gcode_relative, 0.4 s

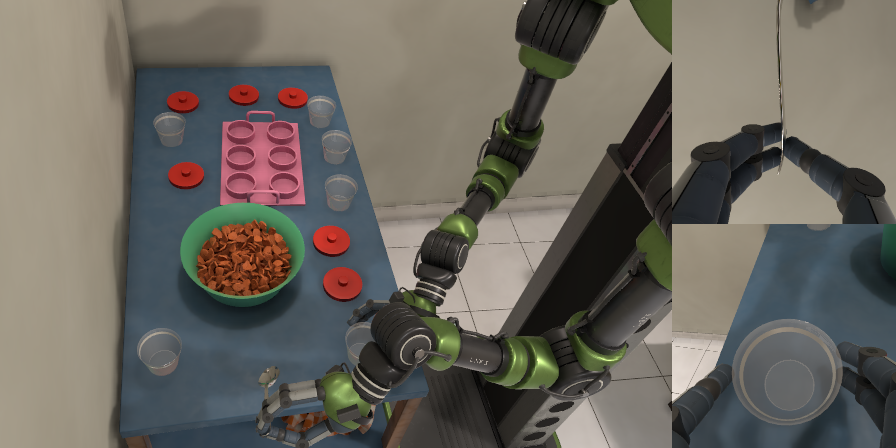R 400 60 829, 75 14 -64, 19 -98 0, 86, tips 0 -52 146, 12 52 147, -12 51 147. L 620 269 1001, 96 9 -26, -26 58 -77, 0, tips 0 7 143, 12 -7 146, -12 -7 146. Base. Camera 674 610 1839, -20 -64 -75, -98 18 11

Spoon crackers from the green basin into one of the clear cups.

T1 G91 G1 X0.2 Y0.2 Z-1.1 A0.0 B0.0 C0.0 S80.4
T1 M100 (thumb) 0.0 2.9 0.0
T1 M100 (index) 0.0 -3.7 0.0
T1 M100 (middle) 0.0 -3.9 0.0
T2 G91 G1 X-0.3 Y0.0 Z0.2
